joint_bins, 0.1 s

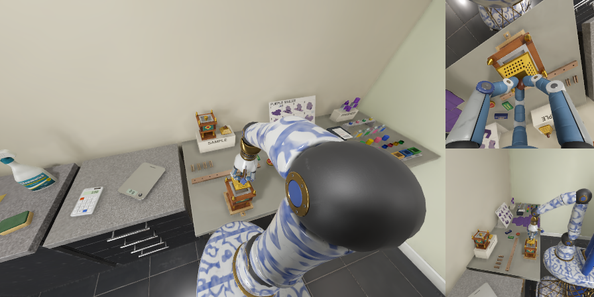R joints 11 -6 -1 132 3 51 -45, 353 -53 221, 7 3 -100, 85 51 8, 10, tips 0 -11 146, 13 7 145, -11 6 146. Torso joints 583. Base. Camera 19 129 760, 68 -19 -70, -27 -96 0

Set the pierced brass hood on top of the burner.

127 127 129 131 126 123 130 0 128 128 128 128 128 128 128 128 128 128 128 128 128
